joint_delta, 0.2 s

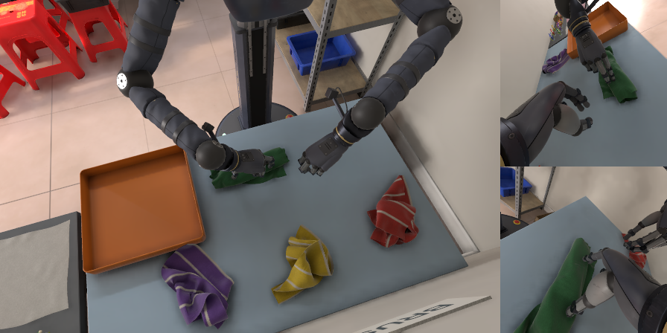R joints 24 40 -40 92 81 -72 -70, 438 -170 33, 0 2 -100, -9 100 2, 96, tips 15 -13 123, 23 103 125, 7 106 126, -10 40 66, -21 39 59. L joints 62 27 -84 87 81 -50 -19, 502 -7 103, -9 1 -100, -27 96 3, 20, tips 15 -29 124, 24 -64 125, 6 -64 126, -10 -41 66, -22 -39 59. Torso joints 764. Base. Camera 829 -262 847, -44 10 -89, 28 96 -3

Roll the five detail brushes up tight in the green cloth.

R499499500497499502497500t500500500i500503499m500499500r500500500l500500500 L500500500500500500500501t500500500i500500500m500500500r500500500l500500499 B500500500
